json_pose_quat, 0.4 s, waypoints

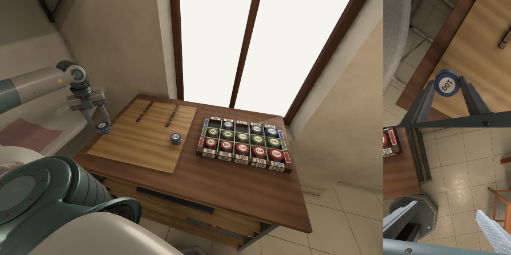R 473 -337 284, 0 0 -100, 0 -100 0, 128. L 307 705 94, 0 -1 -100, 87 -49 1, 53. Base. Head 35 43. Camera 120 49 579, 59 41 -69, 57 -82 0
{"right": {"position": [0.473, -0.337, 0.284], "rotation": [0.000, 1.000, 0.000, -0.001], "gripper": 0.128}, "left": {"position": [0.307, 0.705, 0.094], "rotation": [0.004, 0.863, 0.506, -0.001], "gripper": 0.053}, "base": [0.000, 0.000, 0.000], "head": [0.608, 0.759]}

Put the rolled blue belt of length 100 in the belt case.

{"right": {"position": [0.473, -0.338, 0.284], "rotation": [-0.001, 1.000, 0.000, 0.000]}, "left": {"position": [0.367, 0.628, 0.116], "rotation": [0.002, 0.800, 0.600, -0.001], "gripper": 0.043}, "base": [-0.001, 0.000, 0.000]}
